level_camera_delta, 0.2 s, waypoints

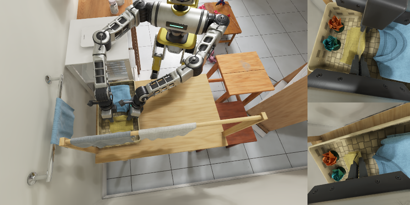R -241 842 249, 0 95 -30, -11 30 95, 4. L -143 841 260, -43 84 -32, -12 30 95, 4. Base. Camera 885, 0 92 39, 100 0 0

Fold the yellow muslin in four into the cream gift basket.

R499501499501500501502 L500501500501500500501
